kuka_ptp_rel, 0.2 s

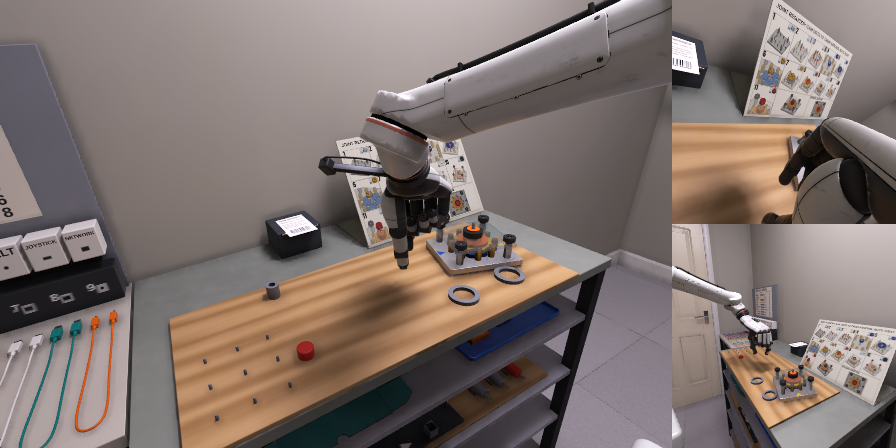R joints -7 -1 110 -61 74 62, 570 -55 918, -3 -2 -100, 50 -87 1, 24, tips 22 35 177, 22 98 178, 9 62 105, -14 57 94, -30 56 85. Torso joints 332. Base. Camera 187 414 1257, 71 -56 -42, -65 -76 -8

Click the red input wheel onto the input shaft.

PTP_REL {A1 -2.84, A2 -1.04, A3 1.55, A4 2.32, A5 -4.69, A6 -2.97}
GRIP(23.9)
